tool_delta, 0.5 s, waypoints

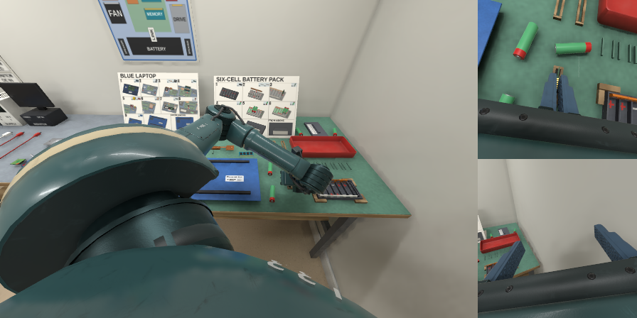R 479 54 -53, 53 11 84, 83 -28 -49, 110. L 193 460 400, 0 75 66, 100 1 -2, 5. Base. Head 53 42. Camera 489, 0 67 74, 100 0 0

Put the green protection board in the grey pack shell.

R500500500 L525516469500500500495 B500500500 E499500
